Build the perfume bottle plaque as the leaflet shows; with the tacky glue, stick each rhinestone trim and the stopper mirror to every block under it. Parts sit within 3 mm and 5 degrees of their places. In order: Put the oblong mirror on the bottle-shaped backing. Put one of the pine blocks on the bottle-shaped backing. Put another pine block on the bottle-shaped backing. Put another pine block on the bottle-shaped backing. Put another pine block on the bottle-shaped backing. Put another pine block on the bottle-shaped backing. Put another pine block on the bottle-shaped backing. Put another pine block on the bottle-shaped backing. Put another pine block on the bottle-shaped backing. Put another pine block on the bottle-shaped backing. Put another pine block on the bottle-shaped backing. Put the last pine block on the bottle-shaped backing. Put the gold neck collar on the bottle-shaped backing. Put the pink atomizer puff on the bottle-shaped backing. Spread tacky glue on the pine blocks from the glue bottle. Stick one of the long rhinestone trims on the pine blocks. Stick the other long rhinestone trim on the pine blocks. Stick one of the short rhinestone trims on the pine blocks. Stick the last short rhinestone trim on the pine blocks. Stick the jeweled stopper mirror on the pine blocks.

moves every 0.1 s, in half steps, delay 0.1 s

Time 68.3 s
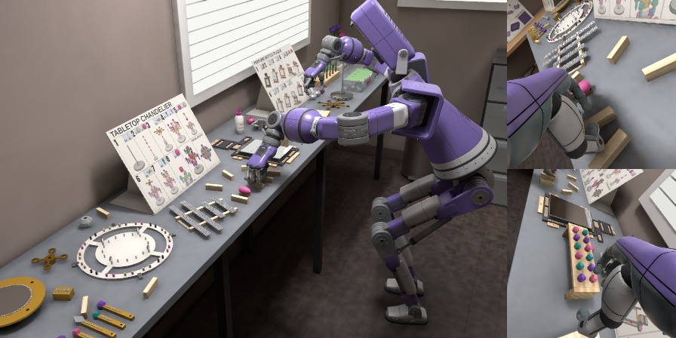C526 R564665776500600500416500445039t515510616i515584617m506543574r490540566e642645825 L501700629501600500566500575010t518471606i518435608m506457575r490460567e575639601

hold
hold
Lt499498500i500503500
Lt499495500i500505500
Li501505500
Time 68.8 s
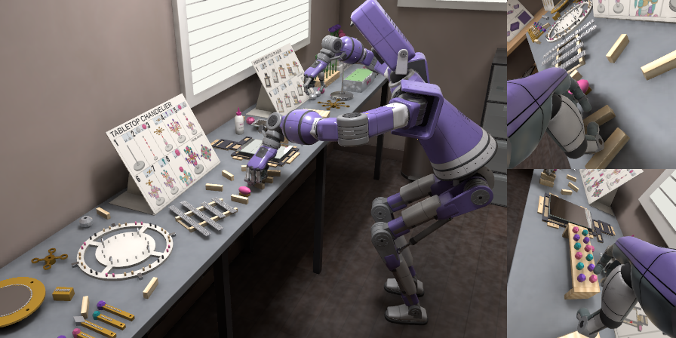C526 R564665776500600500416500445039t515510616i515584617m506543574r490540566e642645825 L501700629500600500566500575007t517469606i518437608m506457574r490460567e575639601

Lt500497500i500505500
Li501505500
Lt500499500i500505500
Lt501498500i501506499
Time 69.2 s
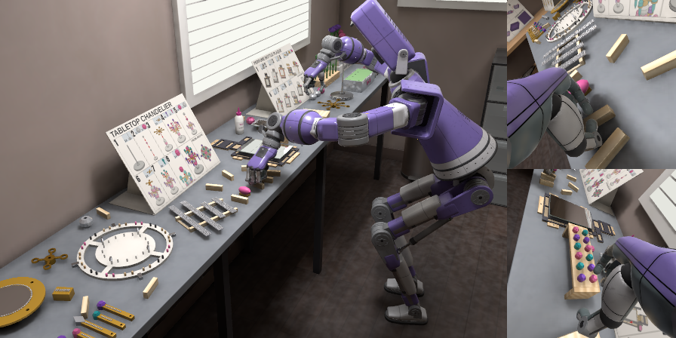C526 R564665776500600500416500445039t515510616i515584617m506543574r490540566e642645825 L501700629500600500566500575001t517466606i518442609m506457574r490460567e575639601

Lt500500499i500502498m500500499r500500499
Lt501498498i501503497m500500497r500500497
hold
L500500500t501495498i501504498m500500497r500500497
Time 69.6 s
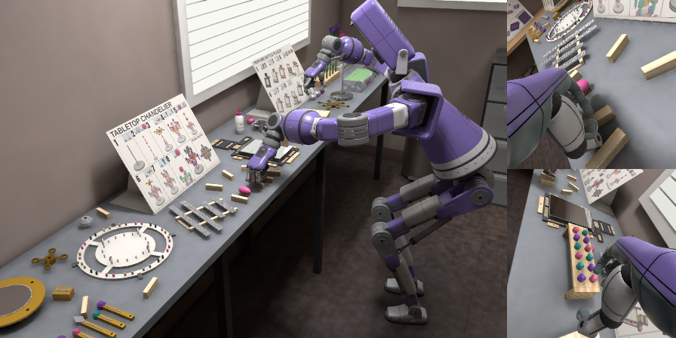C526 R564665776500600500416500445039t515510616i515584617m506543574r490540566e642645825 L501700629500600500566500575001t518466606i519443608m506457572r490460564e575639601

Lm500500497r500500497
Lt500496498m500500497r500500497
Lm500500497r500500497
hold
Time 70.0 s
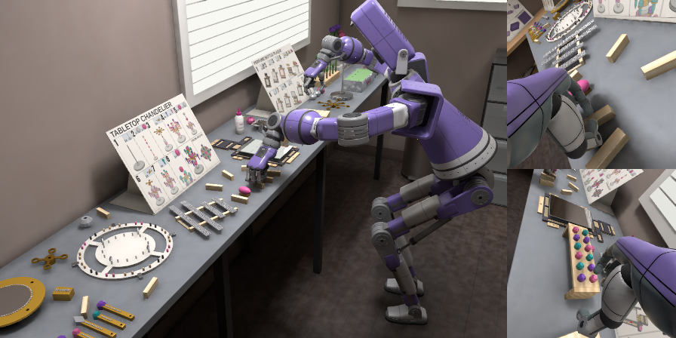C526 R564665776500600500416500445039t515510616i515584617m506543574r490540566e642645825 L501700629500600500566500575001t518466606i519443608m506457568r490460561e576639601

Lm500500497r500499498
L500492500
L500480500
L501464506502498500500m500499498r500499499
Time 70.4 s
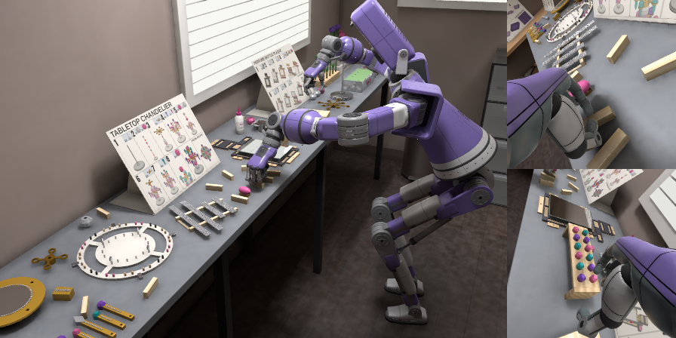C526 R564665776500600500416500445039t515510616i515584617m506543574r490540566e642645825 L501697629500600500566500575001t518466606i519443608m506457566r490459559e576639601

L503450516504494497500e499476504
L509440535505490495500e488466519
R500500500 L516438556507486492500
L522460577508484490500
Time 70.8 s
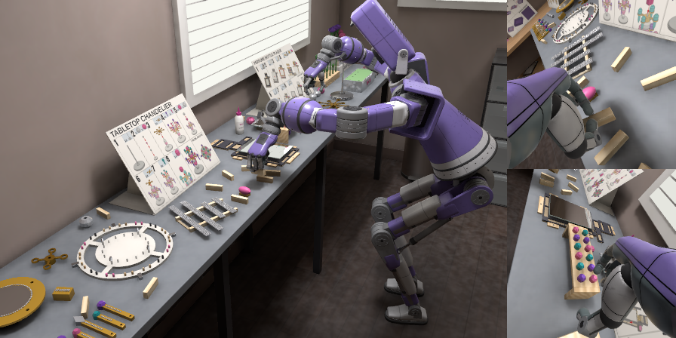C526 R564665776500600500416500445039t515510616i515584617m506543574r490540566e642645825 L503686637503600504561495579002t518466606i519443608m506456564r490458558e573633604

L525484591508484490500
L527498597508484490500
L528502596510484490500e467492556
L528510596510484490500
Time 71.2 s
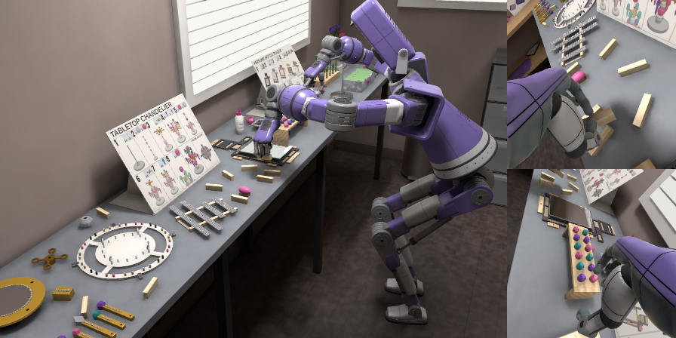C526 R564665776500600500416500445039t515510616i515584617m506543574r490540566e642645825 L509684658509599512550485586002t518466606i519443608m506456564r490458558e566631616

L526516586509484492500
L521532571509488492500
L514538546505492495500
L507528525504494497500
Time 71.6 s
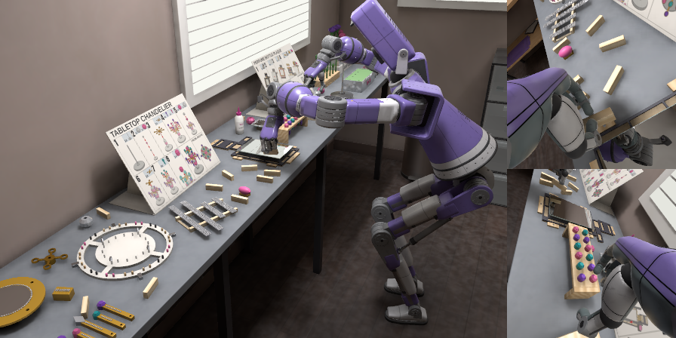C526 R564665776500600500416500445039t515510616i515584617m506543574r490540566e642645825 L514691674513597518540478589002t518466606i519443608m506456564r490458558e561634625

hold
hold
hold
L500504500507498503500
L500508500512496508500
